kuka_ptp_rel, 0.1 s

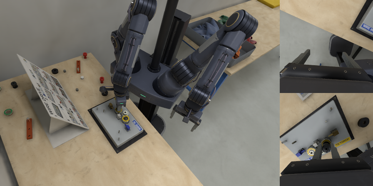R joints -68 52 -40 116 25 36 59, 337 4 938, 0 0 -100, -70 -71 0, 27. L joints -10 -5 -35 138 -32 42 -2, 241 330 994, 0 0 -100, 0 -100 0, 110. Torso joints 583. Base. Camera 835 332 1791, -59 -26 -77, -56 82 15

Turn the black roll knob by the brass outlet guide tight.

R: PTP_REL {A1 -0.21, A2 0.29, A3 -0.34, A4 -0.17, A5 0.56, A6 0.24, A7 1.70}
R: GRIP(17.6)
